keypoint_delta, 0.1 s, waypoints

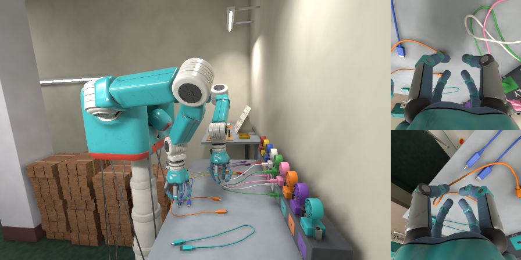R -82 403 700, -1 100 0, 99 1 -15, 27, tips 0 -24 122, 17 0 120, 0 17 121, -17 0 121. L 95 383 811, 3 99 -10, 48 7 87, 34, tips 0 24 123, 24 0 123, 0 -24 123, -24 0 123. Base. Camera 465, -1 19 98, 100 5 0

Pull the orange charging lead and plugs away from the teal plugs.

R500500500492500501507500499t500500501i508500503m500508503r492500503 L493504470503500496491500504t500500500i501500500m500499500r499500500 B500500500
